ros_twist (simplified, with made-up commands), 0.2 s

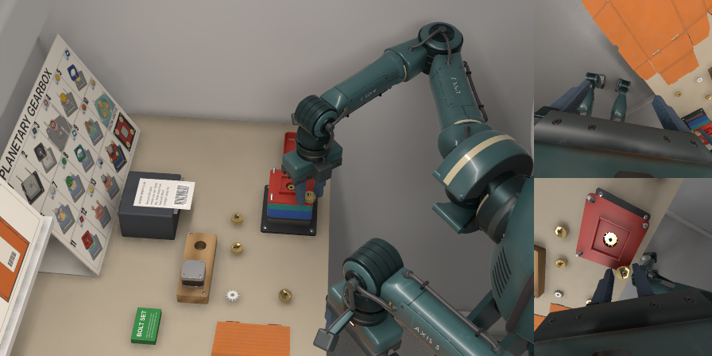R 199 -484 96, 0 0 -100, -100 1 0, 33. L 410 -73 246, 0 0 -100, 0 -100 0, 110. Base. Camera 877 372 1268, -39 -58 -72, -84 54 2

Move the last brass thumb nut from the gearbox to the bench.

right_twist: {linear: {x: 0.000, y: 0.002, z: 0.000}, angular: {x: -0.02, y: -0.01, z: -2.13}}
right_gripper: {position: 0.033}
left_twist: {linear: {x: 0.000, y: 0.000, z: 0.000}, angular: {x: 0.00, y: 0.00, z: 0.00}}
left_gripper: {position: 0.110}
cmd_vel: {linear: {x: 0.000, y: 0.000}, angular: {z: 0.00}}
